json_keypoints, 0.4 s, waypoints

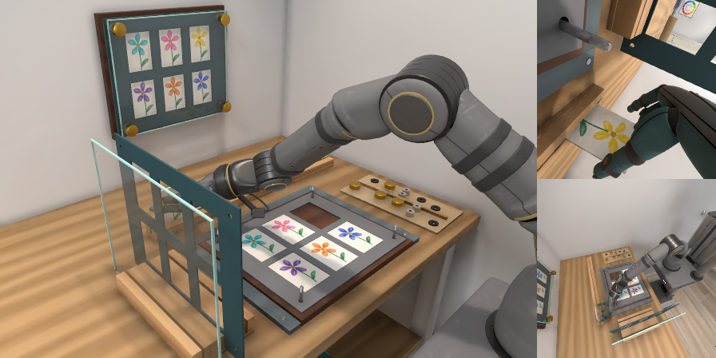R 676 190 74, 90 0 -44, 0 100 0, 54, tips 12 -6 104, 12 84 105, 5 36 62. Base. Camera 7 580 511, 64 -62 -45, -68 -73 2
{"arm": {"points": [568.4, 190.4, 126.4, 676.2, 153.6, 73.7, 676.1, 227.2, 73.5], "thumb": [12.5, -6.0, 104.4], "index": [12.3, 84.3, 105.0], "middle": [5.4, 36.3, 62.4]}, "base": [0.0, 0.0, 0.000]}

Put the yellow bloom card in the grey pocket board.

{"arm": {"points": [579.6, 190.3, 119.8, 687.4, 153.5, 67.1, 687.3, 227.1, 66.9], "thumb": [12.5, -5.9, 104.4], "middle": [5.4, 36.4, 61.8]}}
